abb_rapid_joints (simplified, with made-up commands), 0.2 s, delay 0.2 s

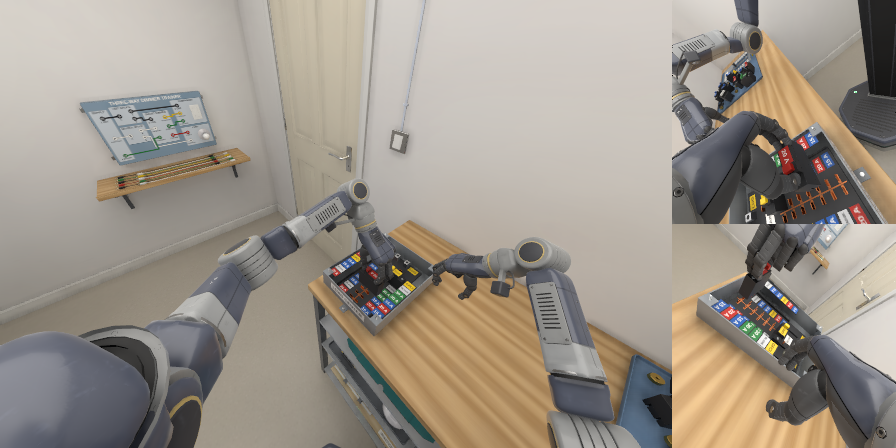R joints 25 49 -33 71 55 -88 -48, 580 -150 138, 0 0 -100, 46 89 0, 53, tips 15 13 124, 24 81 125, 6 80 125, -10 40 66, -22 39 59. L joints 16 71 -61 50 94 -99 -89, 534 64 166, 0 0 -100, 52 85 0, 39, tips 15 -17 125, 24 -70 125, 6 -70 125, -10 -43 56, -22 -42 51. Torso joints 657. Base. Head 19 39. Camera 116 28 679, 73 26 -63, 33 -94 0
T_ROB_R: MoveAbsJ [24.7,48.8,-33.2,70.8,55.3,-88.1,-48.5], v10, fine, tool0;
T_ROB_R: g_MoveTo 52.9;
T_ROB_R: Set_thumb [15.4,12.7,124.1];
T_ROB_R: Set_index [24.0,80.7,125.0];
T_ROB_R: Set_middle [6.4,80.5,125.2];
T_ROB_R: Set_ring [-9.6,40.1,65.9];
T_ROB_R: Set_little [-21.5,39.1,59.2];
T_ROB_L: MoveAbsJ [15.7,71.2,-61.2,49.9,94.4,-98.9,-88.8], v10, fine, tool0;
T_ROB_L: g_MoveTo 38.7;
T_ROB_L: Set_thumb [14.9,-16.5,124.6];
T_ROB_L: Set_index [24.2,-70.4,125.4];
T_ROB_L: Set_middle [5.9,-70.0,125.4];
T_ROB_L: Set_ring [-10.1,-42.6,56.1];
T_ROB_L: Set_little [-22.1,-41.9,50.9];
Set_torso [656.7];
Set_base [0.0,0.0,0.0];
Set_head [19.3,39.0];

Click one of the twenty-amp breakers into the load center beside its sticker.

T_ROB_R: MoveAbsJ [24.7,48.8,-33.2,70.7,55.4,-88.1,-48.5], v10, fine, tool0;
T_ROB_R: g_MoveTo 53.0;
T_ROB_R: Set_thumb [15.4,12.6,124.0];
T_ROB_R: Set_index [24.0,80.5,125.0];
T_ROB_R: Set_middle [6.5,80.3,125.1];
T_ROB_R: Set_ring [-9.6,40.0,65.9];
T_ROB_R: Set_little [-21.0,38.8,58.5];
T_ROB_L: MoveAbsJ [15.2,69.0,-61.7,48.8,93.2,-97.8,-92.1], v150, fine, tool0;
T_ROB_L: g_MoveTo 24.0;
T_ROB_L: Set_thumb [16.9,-38.6,120.6];
T_ROB_L: Set_index [23.4,-62.5,123.5];
T_ROB_L: Set_middle [5.7,-58.8,121.2];
T_ROB_L: Set_ring [-10.3,-42.9,56.8];
T_ROB_L: Set_little [-21.7,-42.0,50.8];
